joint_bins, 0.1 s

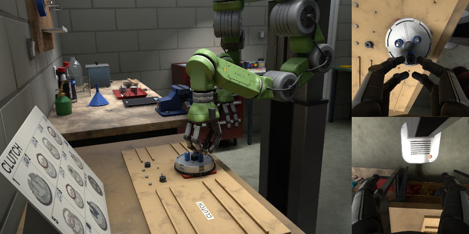R joints -48 -67 41 136 125 142 83, 149 -121 56, 0 0 -100, 0 100 0, 126, tips 18 -74 147, 18 74 147, -18 74 147, -18 -74 147. L joints 4 -37 87 63 61 -150 69, 425 223 94, 0 0 -100, -98 -20 0, 23, tips 19 20 146, 18 -19 146, -18 -10 143, -18 11 143. Torso joints 726. Base. Camera 819 993 430, -36 -90 -26, -92 38 -4

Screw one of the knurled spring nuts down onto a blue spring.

128 128 128 128 128 128 128 255 128 128 128 128 128 128 128 128 128 128 128 128 127 125 129 131 128 127 174 46 127 127 128 128 128 128 128 129 129 128 128 129 128 128 128 128
